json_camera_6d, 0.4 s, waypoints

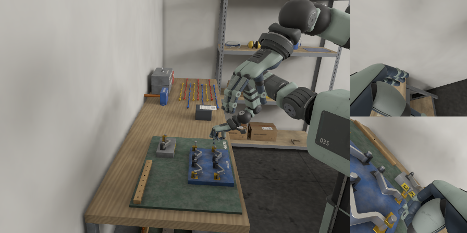R 200 133 1459, -34 90 27, -94 -32 -12, 0, tips 18 37 68, 15 37 104, 5 37 63, -8 34 55. L 151 -29 606, -1 93 37, 90 -15 40, 81, tips 13 10 103, 18 -89 104, 3 -89 105, -11 -90 102. Base. Camera 1613, 2 -93 -38
{"right": {"position": [0.200, 0.133, 1.459], "rotation": [0.025, 0.293, -0.956, -0.939, -0.322, -0.123], "gripper": 0.000, "thumb": [0.018, 0.037, 0.068], "index": [0.015, 0.037, 0.104], "middle": [0.005, 0.037, 0.063], "ring": [-0.008, 0.034, 0.055]}, "left": {"position": [0.151, -0.029, 0.606], "rotation": [-0.426, -0.342, 0.838, 0.905, -0.150, 0.399], "gripper": 0.081, "thumb": [0.013, 0.010, 0.103], "index": [0.018, -0.089, 0.104], "middle": [0.003, -0.089, 0.105], "ring": [-0.011, -0.090, 0.102]}, "base": [0.000, 0.000, 0.000]}

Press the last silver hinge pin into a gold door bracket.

{"right": {"position": [0.133, 0.113, 1.455], "rotation": [0.025, 0.293, -0.956, -0.939, -0.321, -0.123], "gripper": 0.000, "thumb": [0.018, 0.037, 0.067], "index": [0.014, 0.039, 0.104], "middle": [0.005, 0.037, 0.063], "ring": [-0.008, 0.033, 0.056]}, "left": {"position": [0.154, -0.028, 0.603], "rotation": [-0.427, -0.343, 0.837, 0.904, -0.149, 0.400], "gripper": 0.081, "thumb": [0.013, 0.010, 0.103], "index": [0.018, -0.089, 0.104], "middle": [0.003, -0.089, 0.105], "ring": [-0.011, -0.090, 0.102]}, "base": [0.000, 0.000, 0.000]}
